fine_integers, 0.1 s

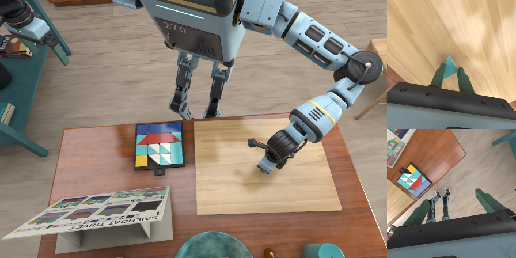R 461 -294 408, 0 0 -100, 0 -100 0, 110. L 392 451 55, 0 1 -100, -96 29 0, 30. Camera 748 328 918, -40 -20 -89, -41 91 -2
46101,-29366,40790,-31403,-10,-11,11000,39186,45129,5531,-18706,25162,78,3044

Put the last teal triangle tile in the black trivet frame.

46116,-29360,40778,-31404,2,-8,11000,39822,43579,6948,-20321,23879,85,2555
